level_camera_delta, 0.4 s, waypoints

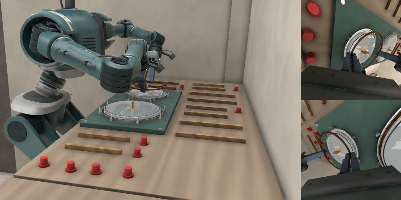R -20 306 1260, 11 85 52, -17 53 -83, 6. L 14 306 1426, -10 85 -52, -17 -53 -83, 6. Base. Camera 372, 1 27 96, 100 -3 0

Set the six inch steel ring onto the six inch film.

R500524500499500501494 L499525500501501500494
